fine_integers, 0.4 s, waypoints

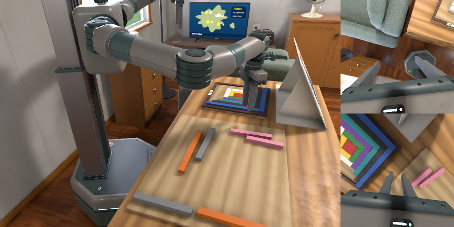R 647 -322 86, 0 1 -100, 17 -99 -1, 30. L 433 360 293, 0 0 -100, 0 -100 0, 128. Base. Camera 276 -1203 595, 5 86 -51, 100 -7 -3
64729,-32166,8637,-31242,-2700,61,3013,43297,36014,29316,31416,14,-26,12800,0,0,0

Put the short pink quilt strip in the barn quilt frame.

65978,-46433,8084,-30900,5741,-58,3013,43294,35971,29326,31426,13,-15,12800,6,-1,2
